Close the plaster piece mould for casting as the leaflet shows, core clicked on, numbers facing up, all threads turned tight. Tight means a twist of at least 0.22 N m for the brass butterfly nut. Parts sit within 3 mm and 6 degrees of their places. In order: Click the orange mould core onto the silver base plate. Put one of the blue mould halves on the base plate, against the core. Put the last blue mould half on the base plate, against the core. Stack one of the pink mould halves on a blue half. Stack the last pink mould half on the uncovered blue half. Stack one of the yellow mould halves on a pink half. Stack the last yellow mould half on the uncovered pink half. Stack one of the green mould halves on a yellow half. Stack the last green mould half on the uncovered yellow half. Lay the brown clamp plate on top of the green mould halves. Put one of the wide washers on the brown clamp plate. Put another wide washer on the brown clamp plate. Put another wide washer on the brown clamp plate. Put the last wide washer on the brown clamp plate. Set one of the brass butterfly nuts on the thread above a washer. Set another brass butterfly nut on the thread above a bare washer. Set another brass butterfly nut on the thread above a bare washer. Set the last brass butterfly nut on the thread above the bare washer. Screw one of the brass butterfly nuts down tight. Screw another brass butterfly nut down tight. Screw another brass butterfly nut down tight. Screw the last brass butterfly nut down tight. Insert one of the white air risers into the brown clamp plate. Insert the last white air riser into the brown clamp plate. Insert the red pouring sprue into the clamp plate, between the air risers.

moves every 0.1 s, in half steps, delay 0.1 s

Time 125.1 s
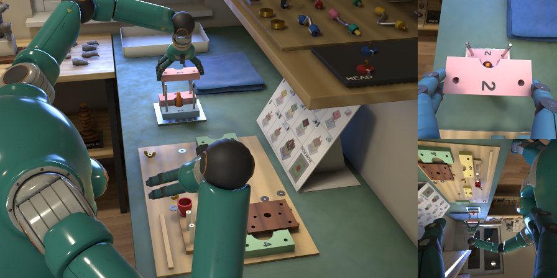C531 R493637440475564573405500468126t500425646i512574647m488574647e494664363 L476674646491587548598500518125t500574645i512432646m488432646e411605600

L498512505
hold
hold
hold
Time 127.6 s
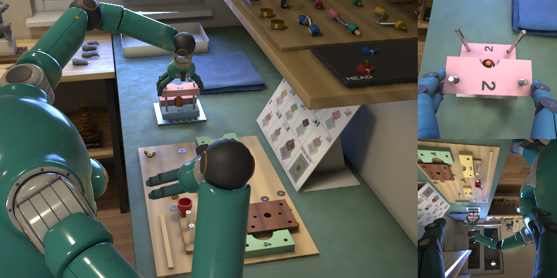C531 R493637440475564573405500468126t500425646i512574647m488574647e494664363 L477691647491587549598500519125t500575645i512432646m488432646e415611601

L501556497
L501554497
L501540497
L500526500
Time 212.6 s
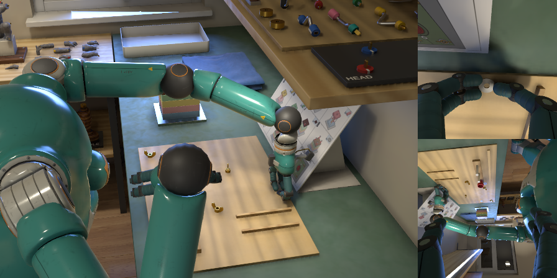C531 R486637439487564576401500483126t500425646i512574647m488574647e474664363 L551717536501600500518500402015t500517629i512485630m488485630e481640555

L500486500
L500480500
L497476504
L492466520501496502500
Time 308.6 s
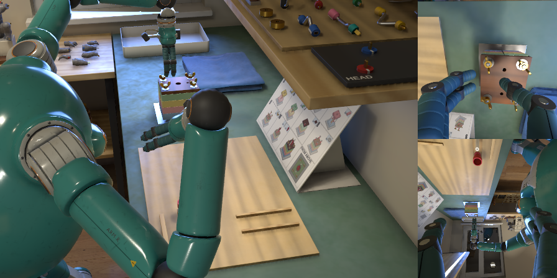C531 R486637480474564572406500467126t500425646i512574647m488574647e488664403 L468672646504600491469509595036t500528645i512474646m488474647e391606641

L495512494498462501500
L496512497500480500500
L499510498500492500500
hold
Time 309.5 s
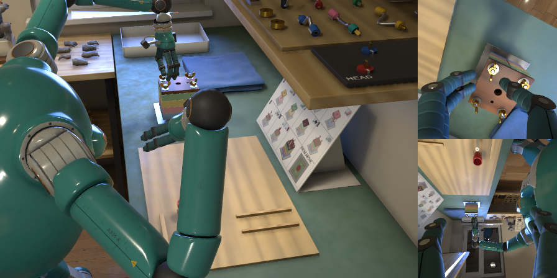C531 R486637480474564573406500467126t500425646i512574647m488574647e488664403 L467675645505599492447510584036t500528645i512474646m488474647e390606641

L497530499499514498500
L499528498
L510522497500502500500
L532512488
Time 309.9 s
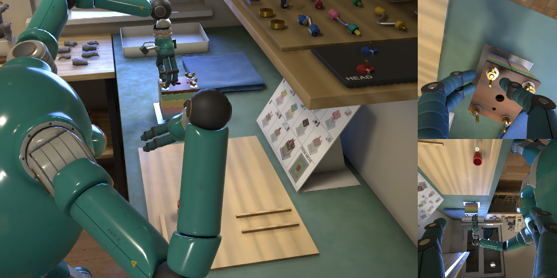C531 R486637480474564572406500467126t500425646i512574647m488574647e488664403 L467681645505599491453511588036t500528645i512474646m488474647e391608641

L538506477
L522502460
L497500453t500498500
L469498460t500496500
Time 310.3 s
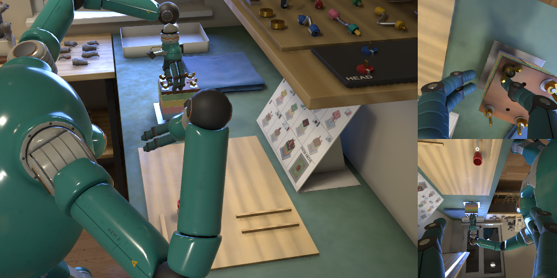C531 R487637480474564572406500467126t500425646i512574647m488574647e488664403 L472681638506599491453510588039t500530646i512474646m488474647e395607641

L448500481t500496500
L449500514t500497500
L464502540
L494504552t500503501
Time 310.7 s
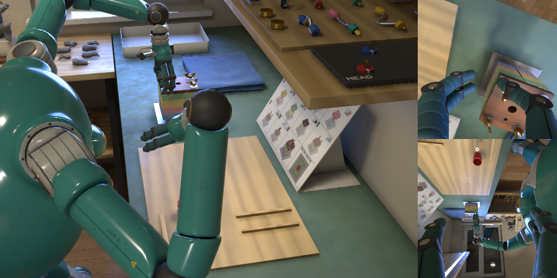C531 R486637480474564573406500467126t500425646i512574647m488574647e488664403 L463681639506599491453510588032t500523645i512474646m488474647e386608641

L523504547t500504501
L546502522t500505501e549496496
L549500491500500500500e550492493
L536500464e535492494
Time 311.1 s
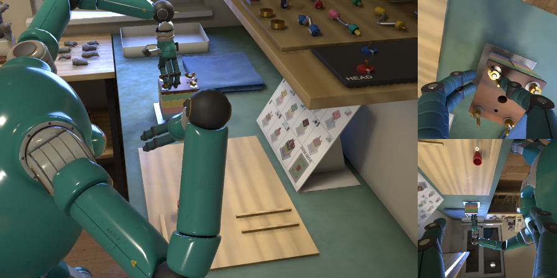C531 R486637480474564572406500467126t500425646i512574647m488574647e488664403 L471682644505599491453511587038t500530646i512474646m488474647e395608641

L510500453
L480500454t500497499
L456500470t500496499
L444500499t500496499
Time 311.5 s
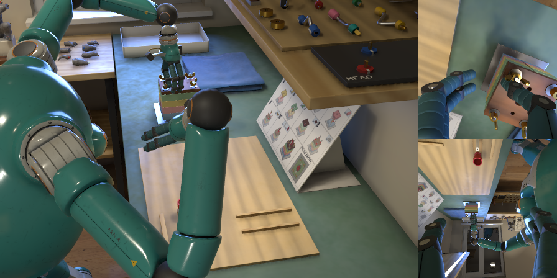C531 R487637480474564572406500467126t500425646i512574647m488574647e488664403 L469682635506599491453511588036t500528645i512474646m488474647e392607641

L453502528
L480504550
L510504551t500504501
L539502534
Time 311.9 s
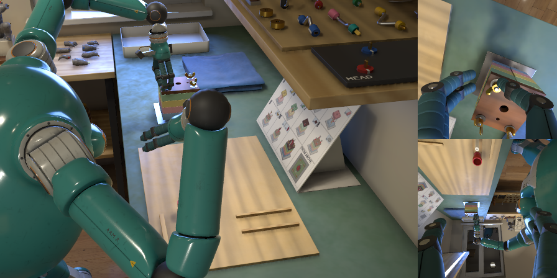C531 R486637480474564573406500467126t500425646i512574647m488574647e488664403 L464682643505599490453511588033t500524645i512474646m488474647e388608641

L548500507t500504501
L543500474t500502500
L522500455
L493500450e492490497
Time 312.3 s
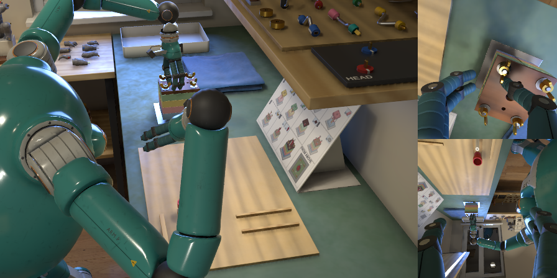C531 R487637480474564572406500467126t500425646i512574647m488574647e488664403 L473682640505599491453510588040t500532646i512474646m488474647e396608641

L465500461t500496499e467490501
L445502487t500495499
L448500517
L466506544
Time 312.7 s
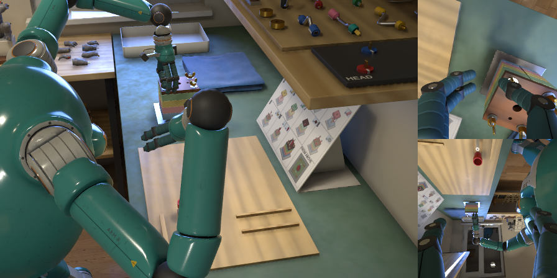C531 R486637480474564573406500467126t500425646i512574647m488574647e488664403 L464682638506599491453511588032t500524644i512474646m488474647e388607641

L496504551t500503501
L526504543t500504502
L546502520t500504502
L549500487t500503501
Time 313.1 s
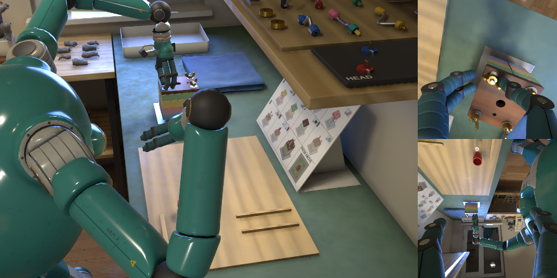C531 R486637480474564572406500467126t500425646i512574647m488574647e488664403 L468682645505599490453511587036t500528646i512474646m488474647e392608641

L533500463
L506500450
L478500455t500497499
L454500474t500495499
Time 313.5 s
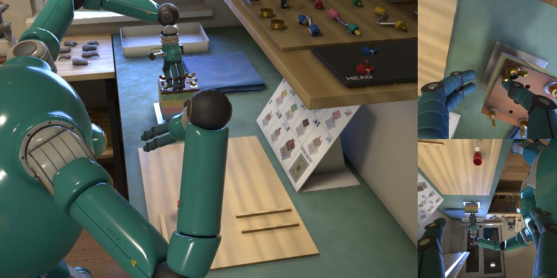C531 R487637480474564572406500467126t500425646i512574647m488574647e488664403 L471682636506599491453510588039t500531646i512474646m488474647e394608641

L447502502
L458502532t500499500
L481504547e489502501
L513504545t500503501e519496497
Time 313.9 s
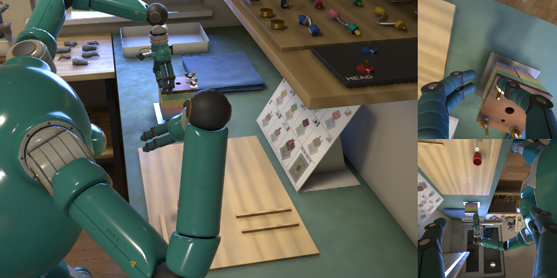C531 R486637480474564573406500467126t500425646i512574647m488574647e488664403 L463682641505599491453511588032t500523645i512474646m488474647e387608641

L529504530t500497501i500507500m500508500
L517502516504500503500i500510500m500510500
L504502507506500504500t500494498i500504499m500504499
L499502503505500502500t500494498
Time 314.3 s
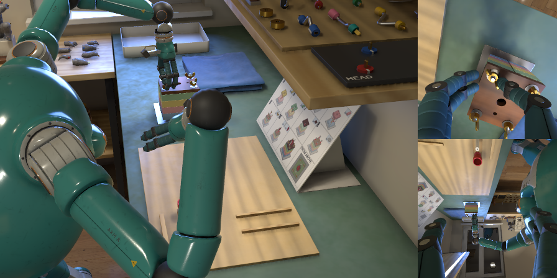C531 R486637480474564572406500467126t500425646i512574647m488574647e488664403 L467683645503600493452508588024t500522646i512481646m488481647e392608641

L499502503505500502500t500489497i500504498m500504498
L499500503506500504500i500506499m500506499
L499500503506502504500t500490497i500506499m500506499
L499500503506502504500t500491497i500504499m500505499
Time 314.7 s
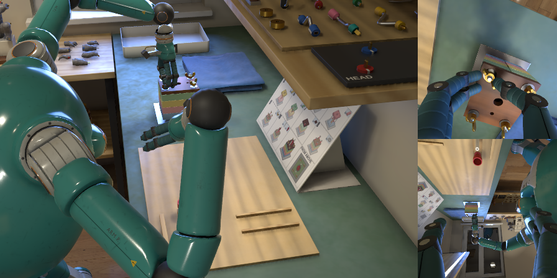C531 R486637480474564572406500467126t500425646i512574647m488574647e488664403 L466683646501600497453503588013t500516644i512485645m488485645e393607641

L498500501506500504500t500491497i500504499m500505499
Lt500491497i500505499m500505499
Lt500491497i500506499m500504499
Lm500503499
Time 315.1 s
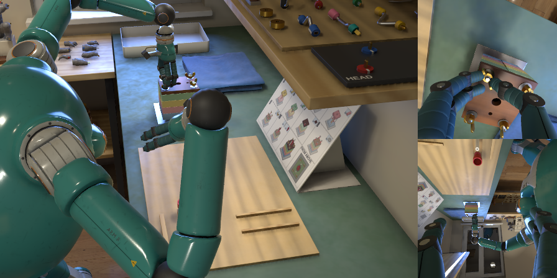C531 R486637480474564572406500467126t500425646i512574647m488574647e488664403 L466683646500600500452500588005t500511643i512488644m488491644e393607641

Lt500495499i500503500m500500501
L501498497500522500500t500498500i500500501m500497501
L502500495500566500500t500500501i500499501m500496502
L501500493499598498500i500498500m500496501
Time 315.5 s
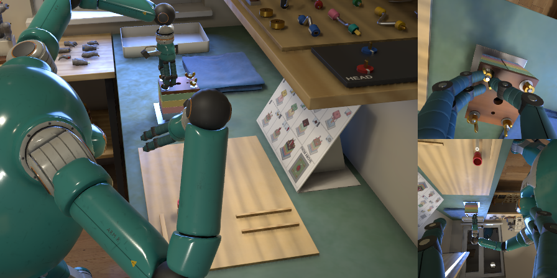C531 R486637480474564572406500467126t500425646i512574647m488574647e488664403 L466683646500600500473500596007t500512645i512488646m488489645e393607641

L499500494499608498500t500500499i500498500m500497501
L499502494500610500500t500500499e500500500
L498502492500612500500m500498501
L498500492500612500500t500500501
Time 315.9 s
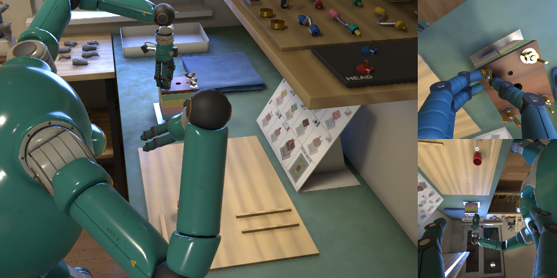C531 R486637480474564573406500467126t500425646i512574647m488574647e488664403 L466683645500600500553500585012t500515645i512485646m488487646e393608641

L496500496498610501500t500499500
L496500496498610501500i500501500e494502501
L494502496500612500500i500501500m500499500
L494500496500602500500
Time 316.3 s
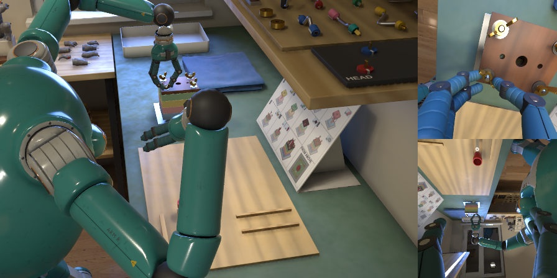C531 R486637480474564572406500467126t500425646i512574647m488574647e488664403 L465683644500600500598500517015t500516646i512483647m488486646e392609642

L495502498500584500500
L495502498498562501500
L495502498498540501500
L497502499500526500500t500496499m500501500e499494498
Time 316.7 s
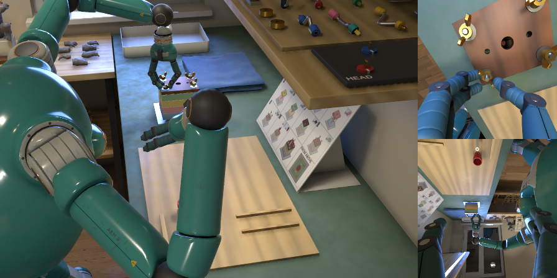C531 R486637480474564573406500467126t500425646i512574647m488574647e488664403 L465683644500600500595500470017t500517646i512482647m488485646e391610642

L500500500500494500500i500504499
hold
hold
hold
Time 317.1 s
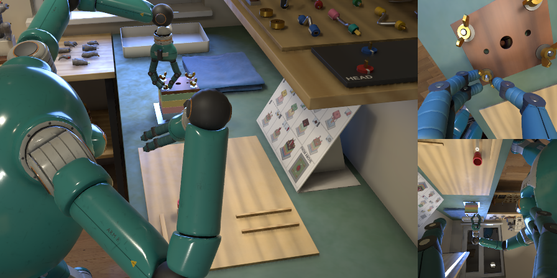C531 R486637480474564572406500467126t500425646i512574647m488574647e488664403 L465683644500600500596500473015t500517646i512482647m488486646e391609642

hold
L498500501500510500500t500494498i500506498m500502499
L498500501500520500500t500485494i500514495m500509497
L497500499500522500500t500475487i500522491m500517493
L497500499500524500500t500469482i500527487m500520490
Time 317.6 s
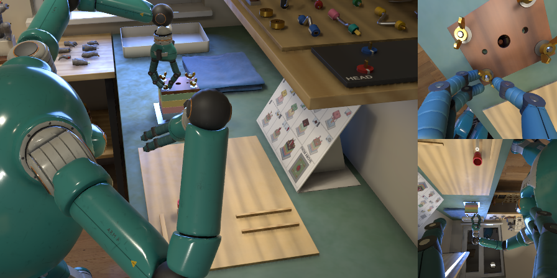C531 R487637480474564573406500467126t500425646i512574647m488574647e488664403 L465683644500600500593500463009t500515645i512482647m488494643e391610642

L496500502500524500500t500471483i500527487m500514493
L496498500500524500500i500528487m500507497
L496498502500518500500t500474485m500504498
L496498502500514500500m500504498
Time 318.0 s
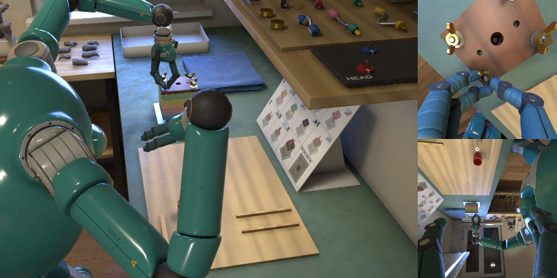C531 R487637480474564573406500467126t500425646i512574647m488574647e488664403 L465683644500600500586500449002t500512644i512483646m488501640e391610642

L496498502500510500500
L496498502500510500500t500475486
L496498502500510500500m500503499
L496498502500510500500
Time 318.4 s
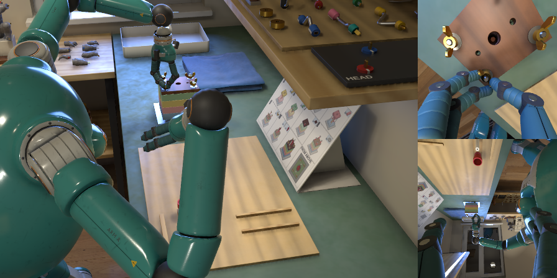C531 R487637480474564573406500467126t500425646i512574647m488574647e488664403 L465683644500600500583500444003t500512644i512483646m488501640e391610642

L496498502500510500500
L496498502500510500500
L496498502500510500500t500476487i500527488m500502499
L496498502500510500500
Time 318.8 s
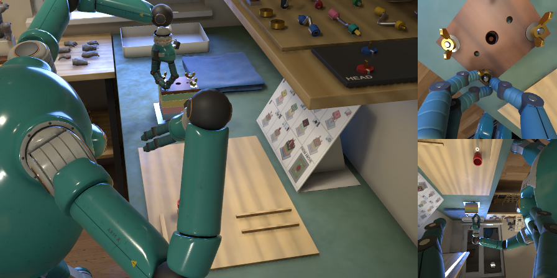C531 R487637480474564573406500467126t500425646i512574647m488574647e488664403 L465683644500600500580500440003t500512644i512483646m488501640e391610642

L500500500500500500500
hold
Li500527487
hold
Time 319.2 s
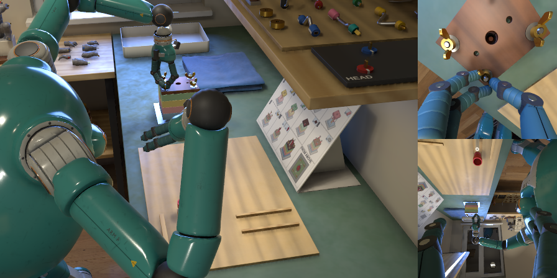C531 R486637480474564573406500467126t500425646i512574647m488574647e488664403 L465683644500600500580500440002t500511644i512483646m488501641e391610642

hold
L498500501500498500500t500479489i500525489
L498500501500492500500t500490496i500512496m500501500
L498500501500490500500t500501500i500499500m500499500
L500498500499490498500t500502500i500498500m500498500
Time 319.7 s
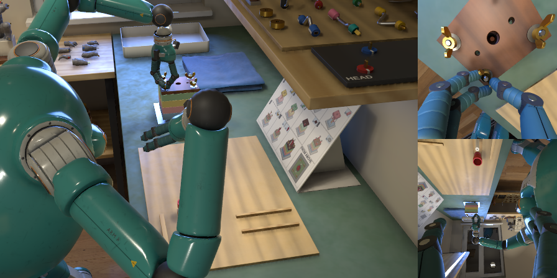C531 R486637480474564573406500467126t500425646i512574647m488574647e488664403 L465683644500600500584500445004t500513645i512483646m488500641e391610642

L500494500499490498500t500502499i500496500m500497500
L500488500500492500500t500503499i500496500m500496500
L500482500t500505500m500489503
L502480499t500506501i500500501m500487504
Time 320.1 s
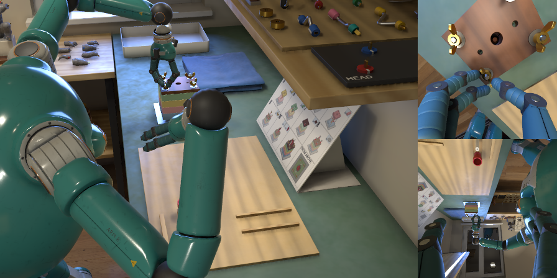C531 R486637480474564573406500467126t500425646i512574647m488574647e488664403 L464681644500600500587500450012t500517644i512479646m488495641e390610642

L502482499500498500500t500504501i500501500m500487504
L503484501500494500500m500491503
L505482502500482500500
L512478501501464502500t500505501i500496500m500493502
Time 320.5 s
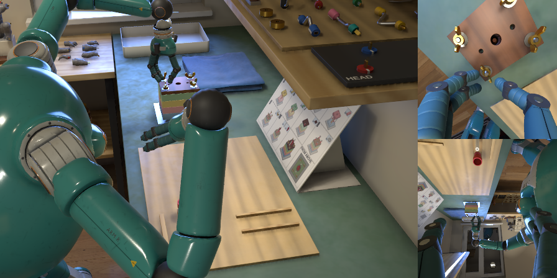C531 R486637480474564573406500467126t500425646i512574647m488574647e488664403 L465677645500600500590500456022t500520645i512480647m488482646e390609642

L517480503501444502500t500507501i500494500m500492501
L522486505501428502500e524492495
L523492506500418504500e532490493
L526494507500414504500e534492492
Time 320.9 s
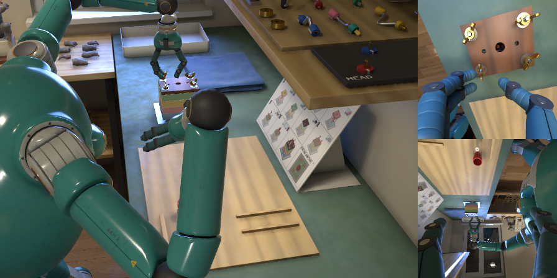C531 R486637480474564573406500467126t500425646i512574647m488574647e488664403 L469673645498600500600502506035t500527646i512475647m488475647e396607640

L526496507499410503500e534492492
L525498505499410503500e530498494
L526494507499412503500e528498493
L526498507497412504500e530498492
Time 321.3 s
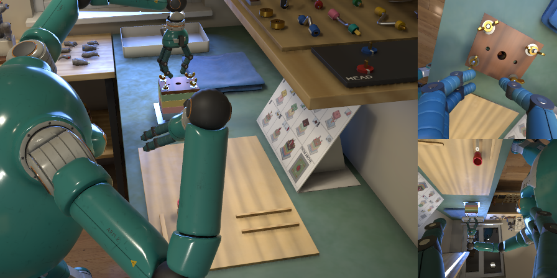C531 R486637480474564572406500467126t500425646i512574647m488574647e488664403 L475672647497600497573504568036t500527646i512474647m488474647e403606639

L528496506499410503500
L526496507498410501500
L523498506498410501500
L525496505498410501500
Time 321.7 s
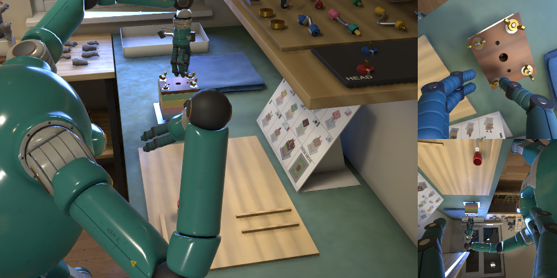C531 R486637480474564572406500467126t500425646i512574647m488574647e488664403 L481672648499600493514507599036t500527646i512474647m488474647e408606637

L525496505497412499500
L523496506497412499500e514492493
L523498506497414499500
L522502505497420499500
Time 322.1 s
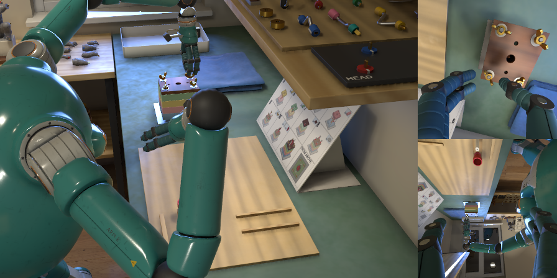C531 R486637480474564572406500467126t500425646i512574647m488574647e488664403 L486671649504600492450509586036t500527646i512474647m488474647e411605636

L518508505499436498500
L513512503500454500500
L507512501500474500500
L503512501499490498500
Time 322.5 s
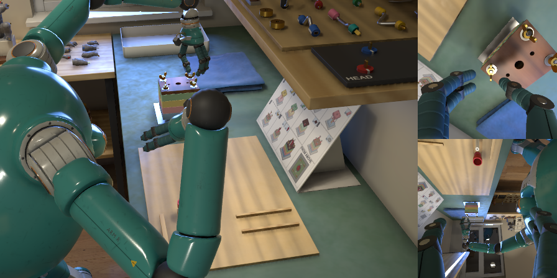C531 R486637480474564573406500467126t500425646i512574647m488574647e488664403 L490673650508600494422510562036t500527646i512474647m488474647e413606635

hold
L498502501500500500500
hold
L500500500
L500502500
L502516499
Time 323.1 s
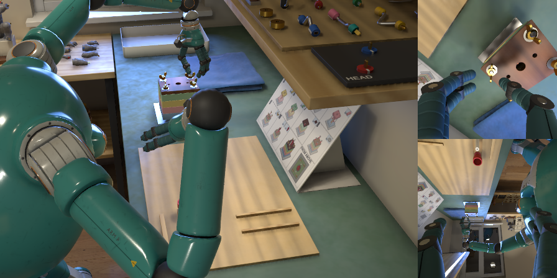C531 R486637480474564573406500467126t500425646i512574647m488574647e488664403 L490674650508599494421510561036t500527646i512474647m488474647e413606636

L504530498500502500500
L502532499
L504526500
L522516505
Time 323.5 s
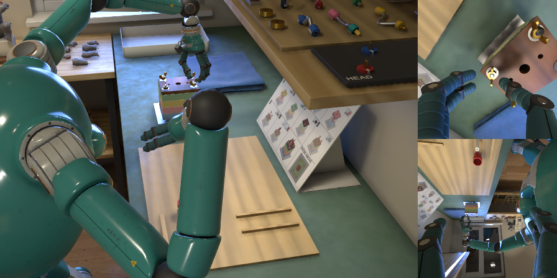C531 R486637480474564573406500467126t500425646i512574647m488574647e488664403 L490680650508599493422510562036t500527646i512474647m488474647e414608636

L542506504
L546502484
L532502462
L503500452
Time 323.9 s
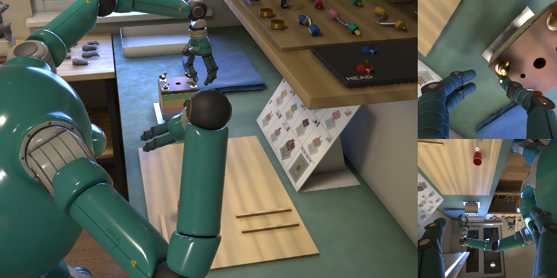C531 R486637480474564572406500467126t500425646i512574647m488574647e488664403 L498682648508599493422510562039t500530646i512474647m488474647e422610633

L475498454t500496499e470474506
L454500478500500500500
L445500505t500499499
L461502535
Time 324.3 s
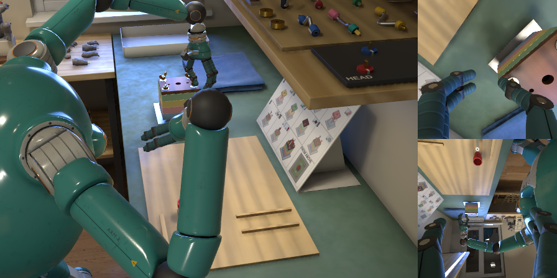C531 R487637480474564573406500467126t500425646i512574647m488574647e488664403 L492681642508599494422510562032t500523645i512474647m488474647e414606635

L486504554t500504500
L517504547t500505501
L543502528t500505501
L550500497t500503501
